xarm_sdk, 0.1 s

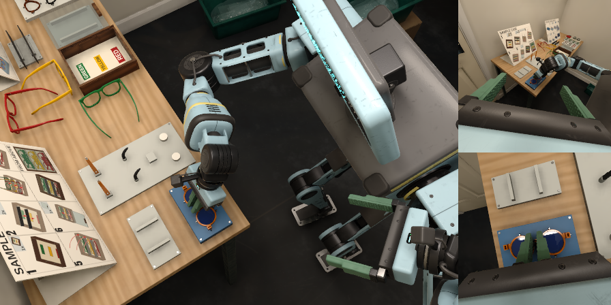R 536 -68 46, 42 5 -91, 12 -99 0, 10. L 337 213 398, 59 -68 -42, -77 -63 -6, 110. Base. Camera 592 323 1122, -17 -41 -90, -90 43 -2
right.set_servo_cartesian([536.3, -67.7, 46.1, 179.8, -24.9, 6.9])
right.set_gripper_position(77)
left.set_servo_cartesian([337.1, 212.5, 398.2, -172.0, -64.8, -57.8])
left.set_gripper_position(850)
base.move(0.0, 0.0, 0.0)

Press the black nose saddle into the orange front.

right.set_servo_cartesian([536.3, -67.7, 42.1, 179.8, -25.0, 6.9])
right.set_gripper_position(0)
left.set_servo_cartesian([337.2, 212.6, 398.1, -172.1, -64.8, -57.8])
base.move(0.1, 0.1, 0.0)
